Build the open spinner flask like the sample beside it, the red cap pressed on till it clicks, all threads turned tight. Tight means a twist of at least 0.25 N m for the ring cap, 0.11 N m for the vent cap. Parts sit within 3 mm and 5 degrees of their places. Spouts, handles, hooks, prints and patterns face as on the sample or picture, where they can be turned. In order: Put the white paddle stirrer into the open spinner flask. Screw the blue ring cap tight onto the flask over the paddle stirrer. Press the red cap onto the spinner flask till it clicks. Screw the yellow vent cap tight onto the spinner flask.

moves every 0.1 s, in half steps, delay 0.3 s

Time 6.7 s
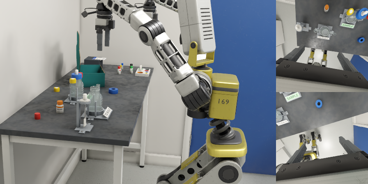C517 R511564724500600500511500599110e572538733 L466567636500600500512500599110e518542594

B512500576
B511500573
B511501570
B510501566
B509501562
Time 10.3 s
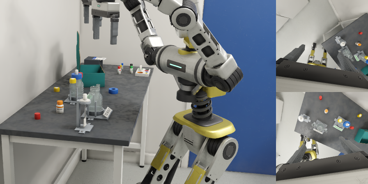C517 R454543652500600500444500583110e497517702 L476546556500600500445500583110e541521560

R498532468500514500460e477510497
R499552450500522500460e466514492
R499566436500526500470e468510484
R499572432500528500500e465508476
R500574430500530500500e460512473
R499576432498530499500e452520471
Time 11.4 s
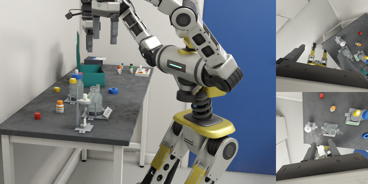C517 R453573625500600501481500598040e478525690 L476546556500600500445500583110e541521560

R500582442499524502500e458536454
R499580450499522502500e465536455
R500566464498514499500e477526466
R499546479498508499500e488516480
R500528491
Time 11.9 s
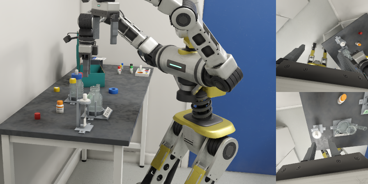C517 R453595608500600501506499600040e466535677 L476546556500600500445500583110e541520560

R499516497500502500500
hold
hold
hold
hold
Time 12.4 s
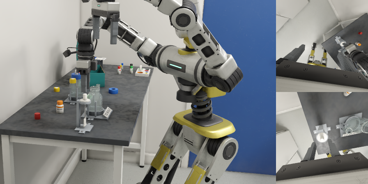C517 R453605604500600500512500599040e464537674 L476546556500600500445500583110e541521560

hold
R499514502
R499528502
R499534502
R497532501
R499524502
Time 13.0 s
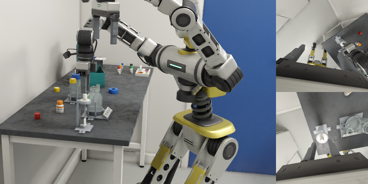C517 R453608604500600500512500599040e463538674 L476546556500600500445500583110e541521560

R500516500
R500508500
hold
hold
R500500500499500502460
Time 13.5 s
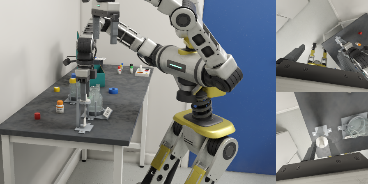C517 R453613605500600500512500599040e462540673 L476546556500600500445500583110e541521560

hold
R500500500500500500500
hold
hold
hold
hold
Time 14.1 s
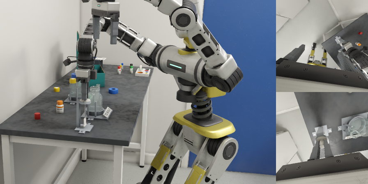C517 R453614605500600500512500599014e462540673 L476546556500600500445500583110e541521560

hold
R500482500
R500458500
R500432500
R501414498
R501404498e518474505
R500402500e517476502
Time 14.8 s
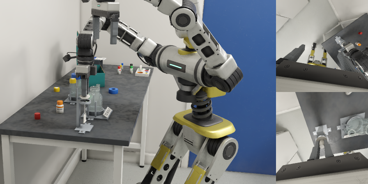C517 R453605605500600500512500599016e464537675 L476546556500600500445500583110e541521560

R499412502
R501426507
R504442531
R507454562
R510466586
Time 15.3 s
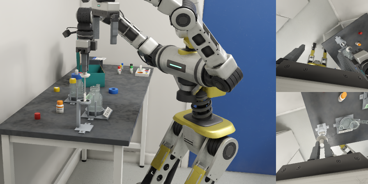C517 R453581605500600500512500599014e469530675 L476546556500600500445500583110e541521560

R511476598
R512488600
R513496603e513544590
R512508600
R509520592
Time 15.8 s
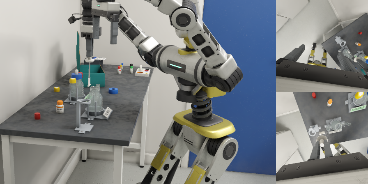C517 R456572628500600499512501599014e474532696 L476546556500600500445500583110e541521560

R507530566
R505532538
R502524519
R501514507
hold
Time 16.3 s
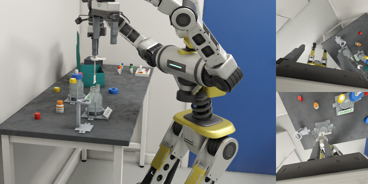C517 R458577648500600500511500599014e477546714 L476546556500600500445500583110e541521560

R500502500
hold
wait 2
R498514499
R498530499498502499500
R499540502
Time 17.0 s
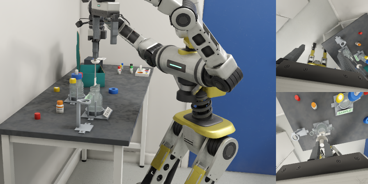C517 R458579649500600500512500599014e477547715 L476546556500600500445500583110e541521560

R499546502
R500556500
R500566500
R500568500
R500566500
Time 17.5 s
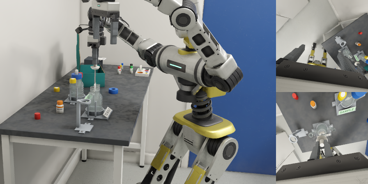C517 R458589649500600499512501599014e476553717 L476546556500600500445500583110e541521560

R500556500
R500542500
R500528500
R500518500
R500510500
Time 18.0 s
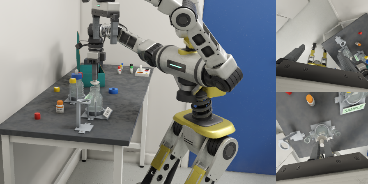C517 R458606649500600499513501599014e476559719 L476546556500600500445500583110e541521560

hold
hold
R500500500
hold
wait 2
R500500500500500500526
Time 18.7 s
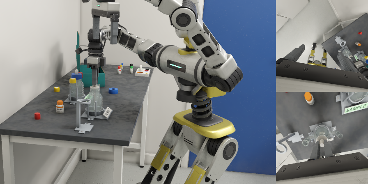C517 R458610649500600499513501599014e475560719 L476546556500600500445500583110e541521560

hold
hold
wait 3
R500482500
R501460503
R503444515502502501500
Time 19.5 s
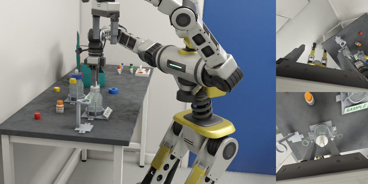C517 R458610649500600499513501599040e476560719 L476546556500600500445500583110e541521560

R506438532502506501538
R509446561500510500500
R513460581500514500500
R511480562501510498500
R504494531503506499500e512524513
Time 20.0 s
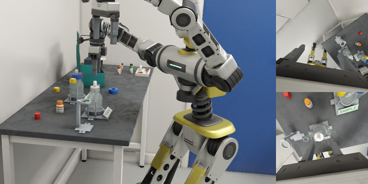C517 R459596657500600500517500599078e479562723 L476546556500600500445500583110e541521560

R502498514e511502510
R503498513500502500500e510500507
R503498513500502500500e511498510
R503498513e512494508
R503498515500502500500e515492510
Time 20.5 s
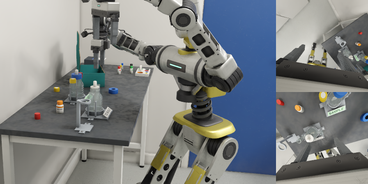C517 R461593666500600500522500598078e483570727 L476546556500600500445500583110e541521560

R503500515e519492512
R502500514500502500500e522486514
R503500513500504500500
R503498513
R502498514500502500500e529476513
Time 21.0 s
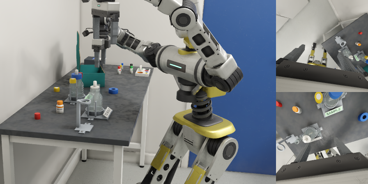C517 R462592670500600500524500597078e487568730 L476546556500600500445500583110e541520560

R502498514500502500500e529476510
R503498513500502500500e525480508
R503498513500502500500
R505498530500506500500
R513502567500512500500e599458526
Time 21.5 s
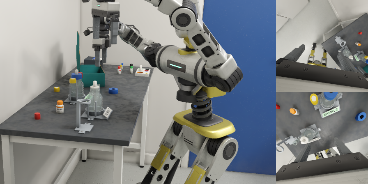C517 R462592674500600500526500597078e495562733 L476546556500600500445500583110e541521560

R518504597500516500500e632448522
R520510607500516500500
R519516604500516500500
R518524601502516501500
R516530600502516501500e572520503
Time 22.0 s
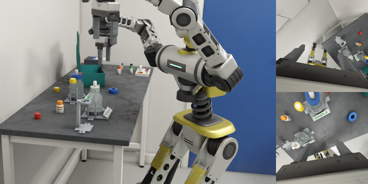C517 R466593693500600499536500593078e520553738 L476546556500600500445500583110e541520560

R516538596502516501500e560528501
R515548593503516499500
R515556589503514499500
R514566579502514501500
R512576569500512500500
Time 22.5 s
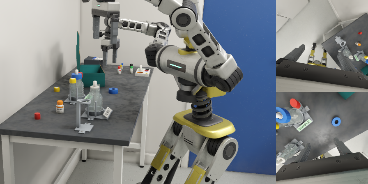C517 R471603720500600499550501586078e540559739 L476546556500600500445500583110e541521560

R509584558500510500500
R506592546502506501500
R505588530502504501500
R503572515
R501552507
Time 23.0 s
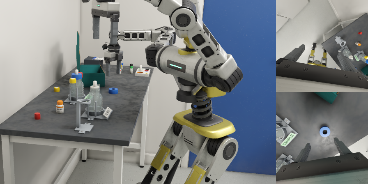C517 R474625738500600499559501581078e546564738 L476546556500600500445500583110e541521560

R501532503
R500514500
R500504500
hold
R500500500
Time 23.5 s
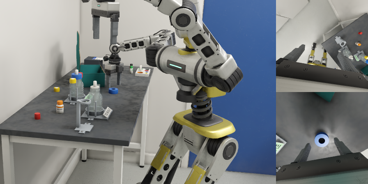C517 R474638740500600500559500580078e545567739 L476546556500600500445500583110e541521560

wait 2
R500512500
R498524499
R498528499
R500528500
R500522500
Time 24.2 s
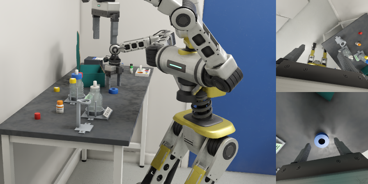C517 R474640740500600500559500580078e545567739 L476546556500600500445500583110e541521560

R500514500
hold
R500502500
R500500500500502500460
R500500500500502500460
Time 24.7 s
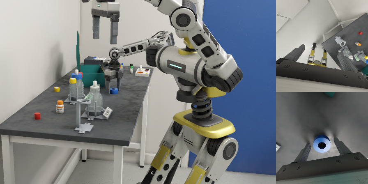C517 R474645740500600500559500580078e543569740 L476546556500600500445500583110e541521560

R500500500500500500460
R500500500500500500490
R500500500500500500490
R500502500500500500490
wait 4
R500482496500498500500
R497460487500492500500
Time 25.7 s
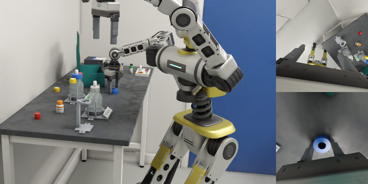C517 R474646740500600500560501580053e543569740 L476546556500600500445500583110e541521560

R494442463500478500500e499484497
R489434438501466498500e496486500
R486434421501456498500e487488503
R485438411500450500500
R485442407498448499500
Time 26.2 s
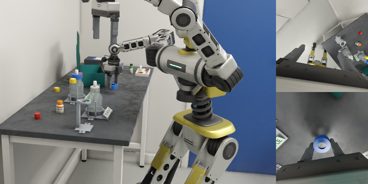C517 R473634732500600500547500588053e544565739 L476546556500600500445500583110e541521560

R483444406498448499500
R481446405500446500500
R482450403500446500500e425510507
R483452401498446499500
R483454401498446499500
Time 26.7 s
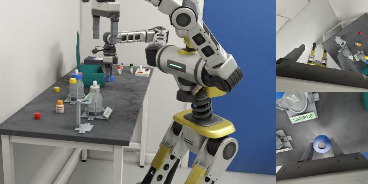C517 R468617707500600500499500600053e532563741 L476546556500600500445500583110e541520560

R483458401500444500500
R482460399500444500500
R480462398498442499500
R480466398498442499500
R482474403500446500500
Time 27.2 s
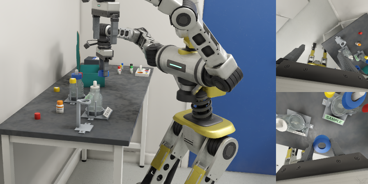C517 R463605679500600501449499586053e502568737 L476546556500600500445500583110e541520560

R484482409500450500500e396528418 Le500502500
R488496422500458500500e430510431
R491512439499466502500e455502452
R492520462497478501500e477504475
R497516485e493504492
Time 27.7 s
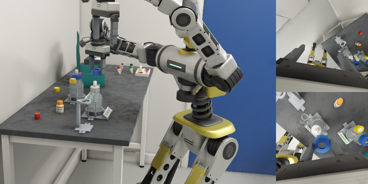C517 R459599654500600501414500551053e471575718 L476546556500600500445500583110e541520560

R499510497500498500500e500502500
Re499500502
hold
hold
hold
